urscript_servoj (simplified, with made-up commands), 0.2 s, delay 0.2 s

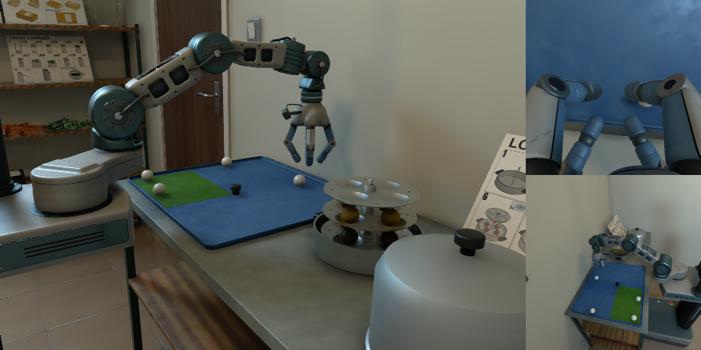R joints -38 48 53 50 0 77 -62, 699 10 933, -1 0 -100, 62 79 0, 44, tips 0 -32 157, 31 0 157, 0 31 157, -31 0 157. Torso joints 582. Base. Camera -79 -905 1243, 54 79 -29, 83 -56 1
servoj([-0.6596, 0.8400, 0.9214, 0.8735, -0.0067, 1.3523, -1.0792])
rq_move(185)
set_thumb([0.000, -0.032, 0.157])
set_index([0.031, 0.000, 0.157])
set_middle([0.000, 0.031, 0.157])
set_ring([-0.031, 0.000, 0.157])
set_torso([0.582])
set_base([0.000, 0.000, 0.0000])

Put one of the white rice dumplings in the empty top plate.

servoj([-0.6347, 0.6901, 1.0259, 0.7840, -0.0092, 1.3363, -0.9528])
set_index([0.032, 0.000, 0.157])
set_ring([-0.032, 0.000, 0.157])
set_base([0.000, 0.000, 0.0003])
